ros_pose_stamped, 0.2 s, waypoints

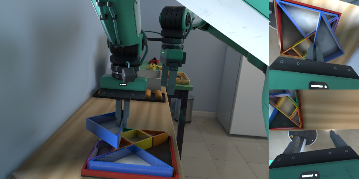R 422 -137 160, 2 1 -100, 39 -92 0, 95. L 498 53 94, 1 0 -100, 96 28 1, 5. Base. Camera 295 572 325, 31 -92 -25, -94 -33 5
right_pose: {position: {x: 0.4224, y: -0.1374, z: 0.1603}, orientation: {x: -0.980, y: -0.198, z: -0.010, w: 0.004}}
right_gripper: {position: 0.0952}
left_pose: {position: {x: 0.4975, y: 0.0534, z: 0.0944}, orientation: {x: 0.601, y: 0.799, z: 0.004, w: 0.002}}
left_gripper: {position: 0.0055}
base: {forward: 0.0000, left: 0.0000, turn_left: 0.000}

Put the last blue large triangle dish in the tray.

right_pose: {position: {x: 0.4243, y: -0.1780, z: 0.1905}, orientation: {x: -0.997, y: -0.073, z: -0.010, w: 0.003}}
right_gripper: {position: 0.1097}
left_pose: {position: {x: 0.4378, y: 0.0351, z: 0.0948}, orientation: {x: 0.605, y: 0.797, z: 0.001, w: -0.001}}
left_gripper: {position: 0.0005}
